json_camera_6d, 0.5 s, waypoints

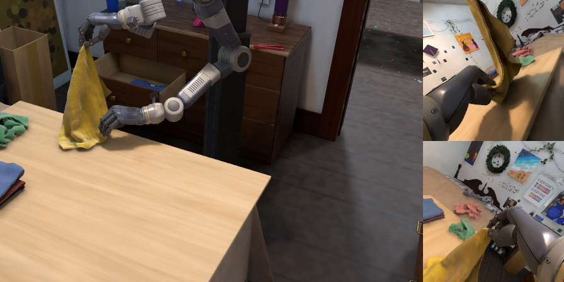R -389 -302 1558, -57 72 39, -82 -54 -20, 0, tips 19 46 122, 26 60 126, 4 54 124, -12 51 122, -28 53 109. L -353 -39 1657, -74 62 27, 62 47 62, 0, tips 11 -49 121, 20 -57 126, 2 -55 125, -12 -50 122, -27 -52 109. Base. Camera 943, 5 -84 -54
{"right": {"position": [-0.389, -0.302, 1.558], "rotation": [-0.064, 0.432, -0.900, -0.819, -0.537, -0.200], "gripper": 0.000, "thumb": [0.019, 0.046, 0.122], "index": [0.026, 0.060, 0.126], "middle": [0.004, 0.054, 0.124], "ring": [-0.012, 0.051, 0.122], "little": [-0.028, 0.053, 0.109]}, "left": {"position": [-0.353, -0.039, 1.657], "rotation": [-0.262, -0.626, 0.735, 0.622, 0.473, 0.624], "gripper": 0.000, "thumb": [0.011, -0.049, 0.121], "index": [0.020, -0.057, 0.126], "middle": [0.002, -0.055, 0.125], "ring": [-0.012, -0.050, 0.122], "little": [-0.027, -0.052, 0.109]}, "base": [0.000, 0.000, 0.000]}

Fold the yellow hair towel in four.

{"right": {"position": [-0.397, -0.300, 1.569], "rotation": [-0.141, 0.393, -0.909, -0.789, -0.599, -0.137], "gripper": 0.000, "thumb": [0.020, 0.073, 0.106], "index": [0.020, 0.038, 0.117], "middle": [0.005, 0.047, 0.120], "ring": [-0.012, 0.051, 0.122], "little": [-0.028, 0.053, 0.109]}, "left": {"position": [-0.367, -0.044, 1.625], "rotation": [-0.127, -0.629, 0.767, 0.677, 0.510, 0.530], "gripper": 0.000, "thumb": [0.019, -0.073, 0.107], "index": [0.020, -0.035, 0.117], "middle": [0.004, -0.046, 0.121], "ring": [-0.012, -0.050, 0.122], "little": [-0.027, -0.051, 0.109]}, "base": [0.000, 0.000, 0.000]}
